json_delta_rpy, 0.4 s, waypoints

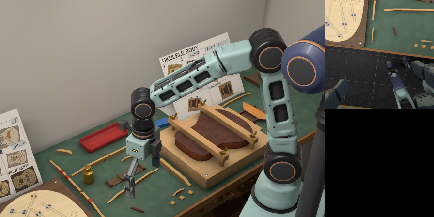R 387 194 215, 0 0 -100, 0 -100 0, 138. Base. Camera -154 1112 1216, 38 -73 -57, -88 -47 1

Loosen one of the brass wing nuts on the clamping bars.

{"arm": {"position": {"x": -14.0, "y": -51.7, "z": -5.7}, "rotation": {"roll": -0.1, "pitch": 0.0, "yaw": -14.1}, "grip": 0.71}, "base": {"forward": 0.3, "left": 0.2, "turn_left": 0.0}}
